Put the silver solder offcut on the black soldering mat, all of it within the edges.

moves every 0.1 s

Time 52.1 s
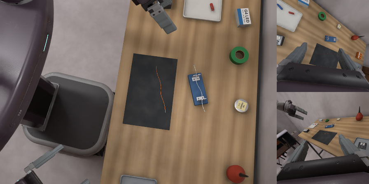C578 R461662242576522561557521421094e416581209 L521657335555578472503464407094e470545350

hold
L504501495501505499500
L511504486502512498500
R500499501 L516507480503516498500
L517510480503518498500
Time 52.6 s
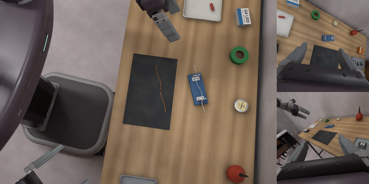C578 R461662242576522561557521421094e416581209 L525659330552578466490467406094e474548349

L516511481504519497500
L514511483504519497492
L512511484504518497500
L512512485504518496493
L512512485504518496500
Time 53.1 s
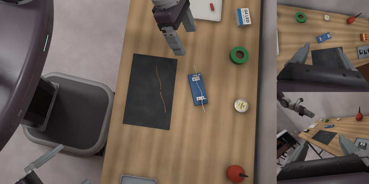C578 R461662242576522561557522421094e417581209 L533666320543579456454476414079e484555346

L511513485505518496493
L511513486505518496500
L511514487505518496493
L511514487505518495500
L510515487505518495495
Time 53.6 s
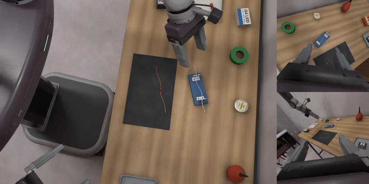C578 R461662242576522561557522421094e417581209 L539674312533581451427488432060e492563343

L510516486505517495500
L510518486505517495500
L509518487505516495500
L507518488504514496500
L504512492502509497500
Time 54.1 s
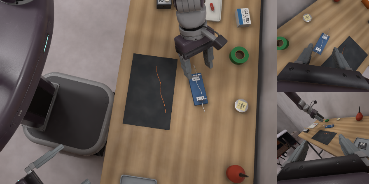C578 R461662242576522561557522421094e417581209 L544684305524583449411499455060e499573339

L501505497
hold
hold
hold
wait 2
L499498501
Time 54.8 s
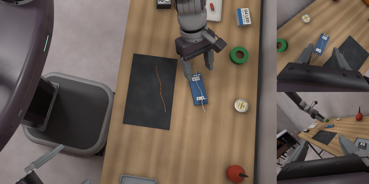C578 R461662242576522561557522421094e417581209 L544684305525583449410500456060e500575338

hold
hold
hold
L502507495501500500483
L506516489501500500464
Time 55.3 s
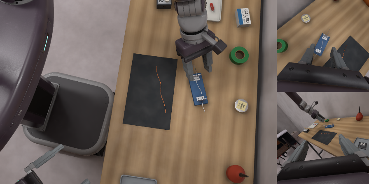C578 R461662242576522561557522421094e416581209 L545686303524583450410500456034e500575337

L508522485
L508524484
L506523487
L504520490
L503514494
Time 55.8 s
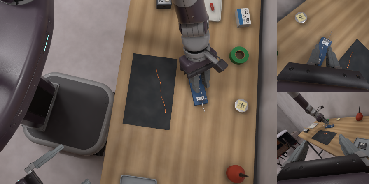C578 R461662242576522561557522421094e416581209 L548697297524583450410500456024e504587332

L502510496
L501505498
L500501500500501500500
hold
hold
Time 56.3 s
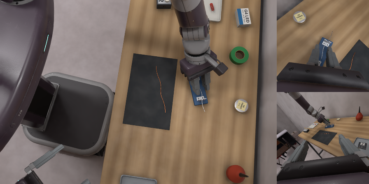C578 R461662242576522561557522421094e416581209 L549700296524583450410500457024e504591331

L499500500500500500476
hold
hold
L499499501
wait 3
L500493501
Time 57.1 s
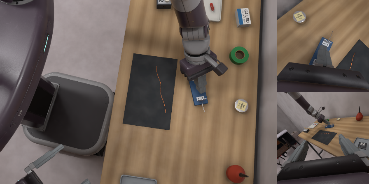C578 R461662242576522561557522421094e416581209 L549700295524583450410500457000e504591331

L500486501
L499480500
L498479500
L499480500
L500483501
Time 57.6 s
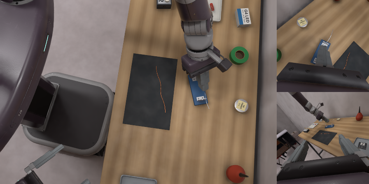C578 R461662242576522561557522421094e416581209 L549691296524583450410500457000e503583332

L500490501
L499496500
L499499500
hold
hold
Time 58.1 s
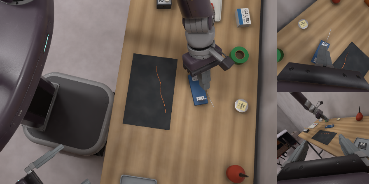C578 R461662242576522561557522421094e416581209 L549689295524583450410500457000e502581332

hold
hold
hold
hold
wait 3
L486497499500502499500
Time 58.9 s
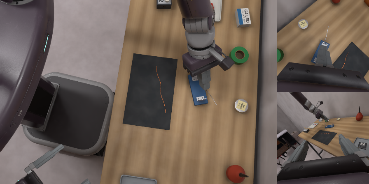C578 R461662242576522561557522421094e416581209 L549689295524583450410500457000e502581332

L471496498500504499500
L455496496500507500500
L446498495500510500500
L442502494500512500500
L442509494499513501500
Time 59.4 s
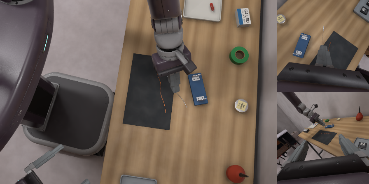C578 R461662242576522561557522421094e416581209 L527688293518583447405501470000e494575330

L449518495499511501500
L458526497500509501500
L472529498500506501500
L484528499
L492522500500501500500
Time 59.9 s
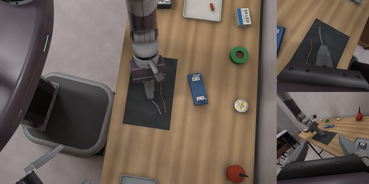C578 R461662242576522561557522421094e417581209 L509702291509583445401500483000e491586328

L496515501
L498507501
L499502501
hold
L500499501
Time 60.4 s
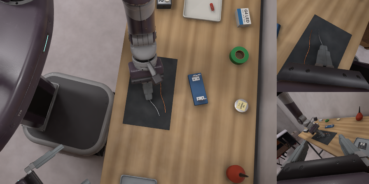C578 R461662242576522561557522421094e417581209 L508705292509583445401500483000e489590328

L500499501500500500515
hold
hold
hold
L499497501
L499488501
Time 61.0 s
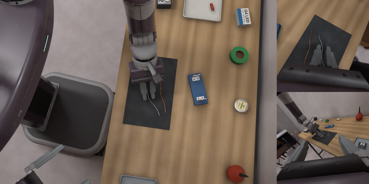C578 R461662242576522561557522421094e417581209 L508705292509583445401500483015e489589328

L499477503500500500526
L498468508
L497463513499500500540
L496464517499500500536
L495469519500500500535
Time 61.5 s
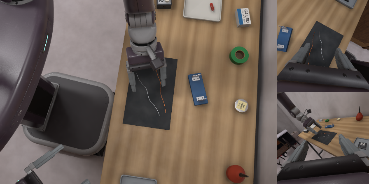C578 R461662242576522561557522421094e417581209 L507689296510583445401501483077e486575333

L496476518
L497482516
L498490510
hold
hold
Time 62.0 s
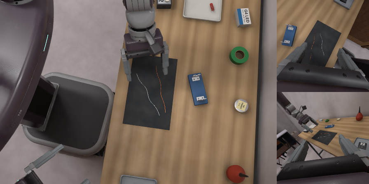C578 R461662242576522561557522421094e417581209 L506682303510583445401501483094e483567338

hold
hold
L499499501
hold
hold
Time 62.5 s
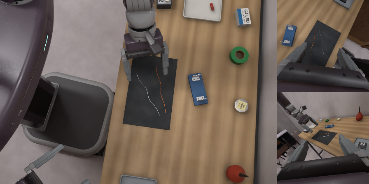C578 R461662242576522561557522421094e417581209 L506682303510583445401500483094e483567338

hold
hold
hold
hold
hold
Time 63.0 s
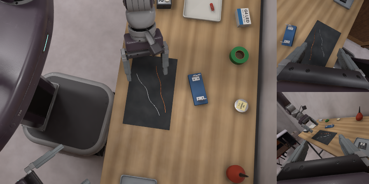C578 R461662242576522561557522421094e417581209 L506682303510583445401500483094e483567338

done
